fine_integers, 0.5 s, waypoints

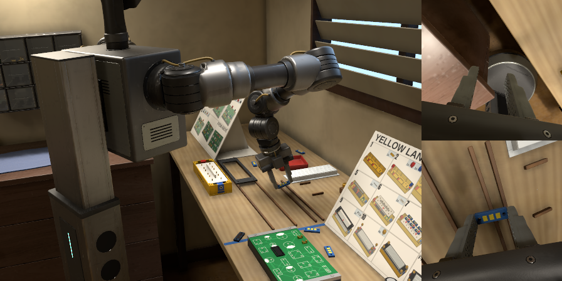R 466 -243 814, 28 -13 -95, 81 -50 31, 43. L 369 303 881, 0 0 -100, 21 -98 0, 37. Base. Camera -565 -1069 1415, 62 71 -32, 74 -67 -6
46572,-24251,81444,25039,14108,2725,4290,36902,30345,88113,31228,3313,36,3723,0,0,0

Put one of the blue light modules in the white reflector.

43222,-18566,86691,28270,9231,2590,3330,36865,30362,88120,31225,3313,43,3723,-4,0,3
